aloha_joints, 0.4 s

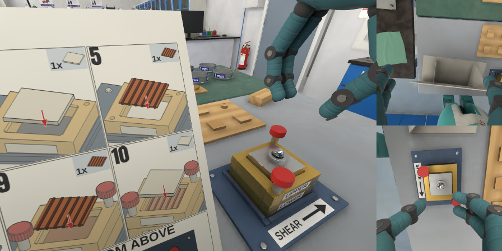R joints 88 87 -74 141 97 -81 74, 295 -244 180, 0 0 -100, 100 -2 0, 39, tips 0 -29 145, 12 27 146, -12 28 147. L joints 114 56 -67 71 -74 114 -46, 504 206 425, 0 0 -100, 0 -100 0, 126, tips 0 75 145, 12 -74 147, -12 -74 147. Torso joints 481. Base. Head -25 33. Camera 189 -38 256, 76 -35 -54, -42 -91 0
[1.986, 0.982, -1.164, 1.232, -1.290, 1.988, -0.795, 1.00, 0.000, 0.075, 0.145, 0.012, -0.074, 0.147, -0.012, -0.074, 0.147, 1.529, 1.518, -1.286, 2.456, 1.700, -1.410, 1.295, 0.31, 0.000, -0.029, 0.145, 0.012, 0.027, 0.146, -0.012, 0.028, 0.147, 0.481, 0.000, 0.000, 0.000, -0.435, 0.575]

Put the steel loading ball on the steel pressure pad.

[1.987, 0.982, -1.164, 1.232, -1.291, 1.987, -0.795, 1.00, 0.000, 0.075, 0.145, 0.012, -0.074, 0.147, -0.012, -0.074, 0.147, 1.580, 1.536, -1.243, 2.445, 1.789, -1.457, 1.278, 0.31, 0.000, -0.029, 0.145, 0.012, 0.028, 0.146, -0.012, 0.028, 0.146, 0.481, 0.000, 0.000, 0.000, -0.435, 0.575]
